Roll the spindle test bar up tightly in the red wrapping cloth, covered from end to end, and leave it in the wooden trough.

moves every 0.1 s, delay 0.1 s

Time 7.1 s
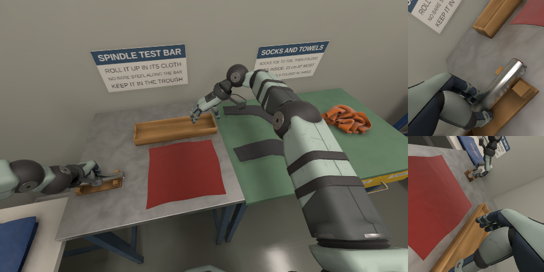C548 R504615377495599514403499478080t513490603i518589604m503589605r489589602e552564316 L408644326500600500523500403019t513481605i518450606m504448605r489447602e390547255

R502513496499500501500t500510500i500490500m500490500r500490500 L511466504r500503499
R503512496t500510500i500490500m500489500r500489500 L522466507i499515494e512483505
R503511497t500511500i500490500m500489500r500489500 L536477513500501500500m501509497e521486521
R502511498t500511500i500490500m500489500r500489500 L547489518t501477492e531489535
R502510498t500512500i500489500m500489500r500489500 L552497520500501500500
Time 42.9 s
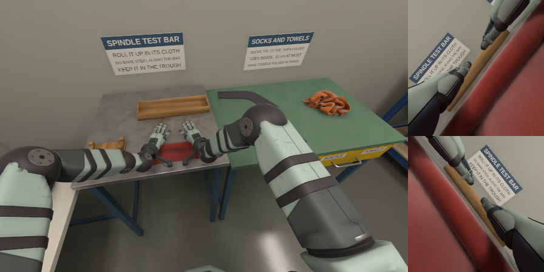C548 R486653381480587546465450579024t546587562i523621581m504628586r485622582e534563313 L457654376504587549493550413024t546413562i523380581m504372586r486381585e421572291

R501504499 L500505499
R500503499 L501503499
R500503499 L501503499
R501503499 L500503499
R501503499 L500503499
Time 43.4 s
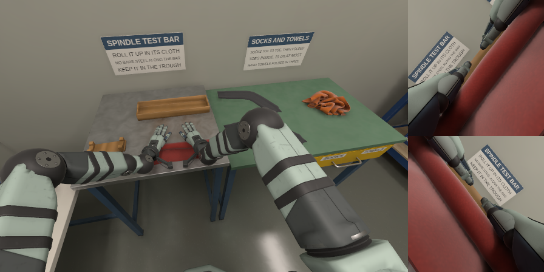C548 R486655381480587546465450579024t546587562i523621581m504628586r485622582e533566313 L457656376504587550493550413024t546413562i523380581m504372586r486381585e422575292

R500504499 L501503499
R501505499 L501504499
R501505498t501500500 L501504498
R502505490 L502505491
R503505481 L503505482
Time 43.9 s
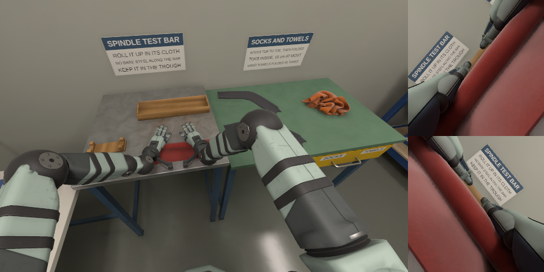C548 R486656381479586546465450579024t547587562i523621581m504628586r485622582e533567314 L457657376504587550494550414024t546412562i523380581m504372586r486381585e423576293

R505505476 L504505476t501501500
R506505475t500500501 L504505474
R506505476 L504505475
R505505476 L505505476t502501501
R506505476t498500501 L505506475
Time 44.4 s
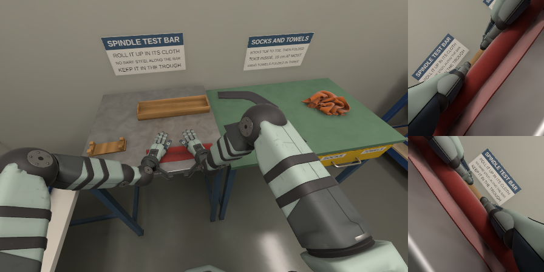C548 R488657369479586546465450579024t548587562i523621581m504628586r485622582e533564313 L459657364505587550494550414024t545412562i523380581m504372586r486381585e420573292

R506505475t496500502 L505506474500501502500
R506506475 L504506474t502502502
R506506475t499499503 L504506475
R507507475t502498503 L504507475t502502503
R506507476t501498504 L504507475
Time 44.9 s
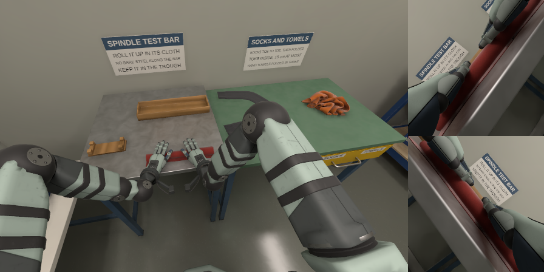C548 R490657357479586546466449579023t546589561i523621581m504628586r485622582e534562314 L461658352505586550493551414023t546412561i523380581m504372586r486381585e420570292

R505506475t500498503 L504506475t502503504
R505505475t501498503 L504505475t502503504
R505504476t502497504 L505505475t501503504r500501500
R505503476t502498502 L505505475r500500499
R504503483t501500500i499497504 L503504482t499499499r500500499
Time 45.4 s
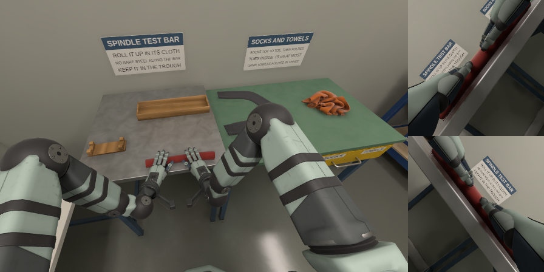C548 R492659345479586547465449579027t548586564i523623578m504629585r485622581e537564314 L463659340504586551493551414026t548414564i523379581m504372586r485378581e427569294

R502503492t499502498i500496505 Lr500500499
Rt498502498i499495506 L500504497r500501499
Ri499494506r500498502 Lt499499499i500501502r500501499
Ri500494507 Lr500502500
R500499499500500500500i500494507r500498503
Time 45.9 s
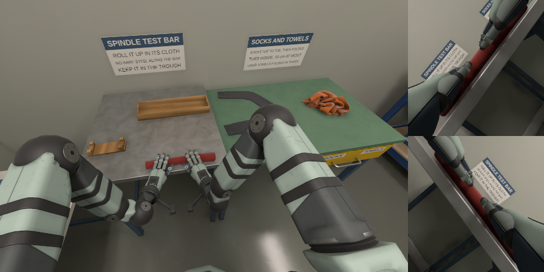C548 R493658342479586547466449579026t547587563i522622579m504629585r485622581e539565315 L464659337503586551493551414026t547413563i523378579m504372586r485376580e432568295

R500493499499500499500i500494507m500499502 Lr500502499
R501486499497500499500m500499501 Li500504505r501500500
R500478504490501498500i500496504r500500499 Li500505506r500501502
R499473511483502497500i500501499m500501498 Li500506507r500501503
R500471517478503496500i500503497m500502497 Li500506507r500502503
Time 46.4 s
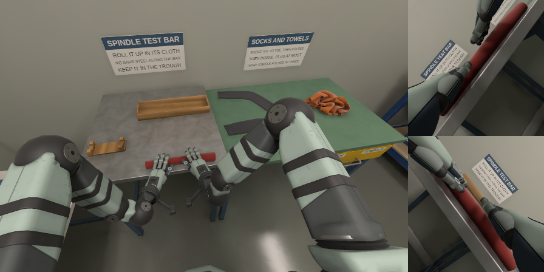C548 R493652343482590539465457584021t547587562i522616586m504627589r485621583e547562315 L464659337504586551493551414026t547413563i522377578m504371586r485379581e432568295

R500472518476504496500i500504496 Li500506507r500500501
R499473518475505495500e513479493 Lr500499500
R499475517475504496500e506484494 Li501506507r500499499
R500483511483502497500e501491497 Li501507507
R500493504493501499500
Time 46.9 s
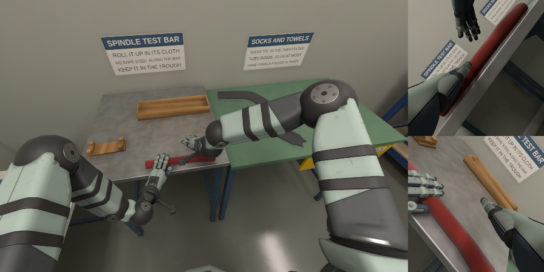C548 R493638351490599498470498595023t547587562i522620582m504627589r485621582e558550313 L464659337504586551493551414025t547413563i522378580m504371586r485378581e432568295

Li500507507
hold
R500500498 Li500506507
hold
Rt502499500i500499501m500501499
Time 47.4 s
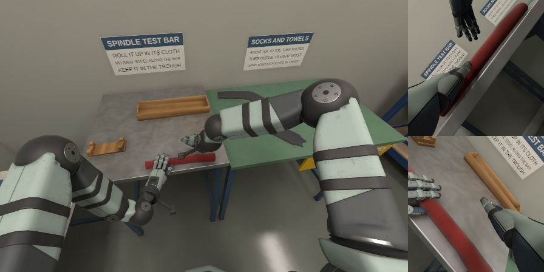C548 R493638351491599496470502595023t547587562i522620581m504627589r485621582e558549312 L464659337504586551493551414025t547413563i522379580m504371586r485378582e432568295

Rt515486508i499493507m500496503r500499502 Li501507508
Rt519462524i497485514m500484511r501492508
Rt503438537i496478518m500471515r503484514
Rt468423536i497478515m500470512r504480515 Li501508508
Rt453438522i498482510m500481506r503478512
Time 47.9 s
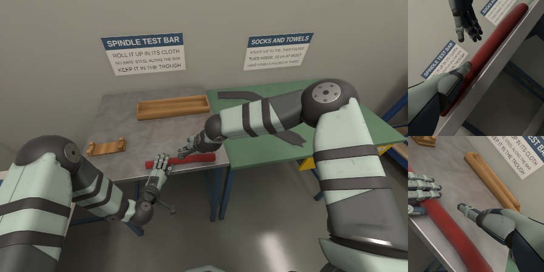C548 R493638351491599496470501595048t562544591i519604597m504605602r487611592e558549312 L464659337504586551493551414025t547413563i522378580m504371586r485378582e432568295

Rt459460506m500489502r502483508 Li501508508
Rt478480498
Rt490490497
R500500500t495502500i500496501m500496500r500495500
R499502502t497508500i500493501m500493500r500493500
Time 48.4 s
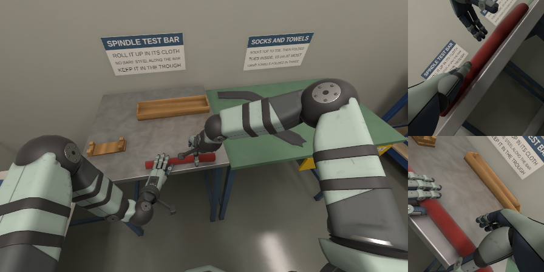C548 R493638351491599496470501595080t514491604i518589604m504589605r490590602e558549312 L464659337504586551493551414025t547413563i523380581m504371586r485378582e432568295

R498505503501500500500t499512501i500491501m500491500r500490500
R498505504t500512500i500490500m500490500r500490500
R498506503501499501500t500511500i500490500m500489500r500489500
R499510501t500504500i500490500m500489500r500489500
R500513500t500504500i500495500m500495500r500495500 Li500507508
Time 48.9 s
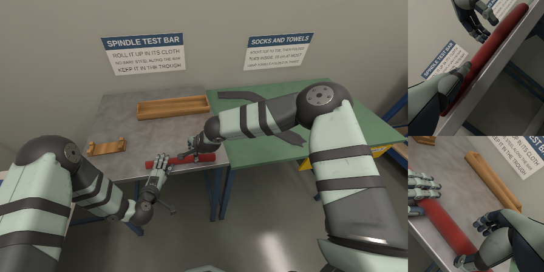C548 R492641353490599497470500595055t513507605i518574605m504575605r490575602e557551313 L464659337504586551493551414025t547413563i523380581m504371586r485378582e432568295

R500514499t500503500i500495500m500495500r500495500
R500513499t500504500i500499500m499500500 L500500497
R500510500t500499500i500499500m500499500r500499500 L500491497
R500506500t500501500i500499500m500499500r500499500 L500485498496500500500i500507507
Rt500506500i500496500m500497500 L500483503492499499500i500505504
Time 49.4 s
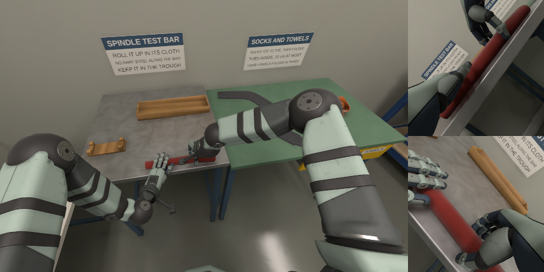C548 R492648353490599497469500595047t513510605i518569605m503570605r490569602e556556314 L464657336504587550493550414022t547413563i522384587m504371586r485378582e430566294

Rt500500499i500499500m499500500 L498481507490499498500
Rt500499500m500499500 L494480509489499498500i500496496
Rt500498500m500499500 L495480511486499498500i500493493e477496484
L495480515482498498500i500493493e498482495
L495479517479496498500
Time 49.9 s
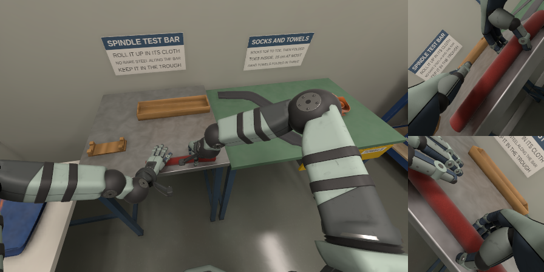C548 R492648353490599497469500595045t513510604i518568605m503569605r490569602e557556315 L463647341507595531497531405023t547413563i522382584m504372586r485378582e407565282

L494477518476496498500
L494478516478496497500
L497486509487498498500
hold
L500500498499500500500
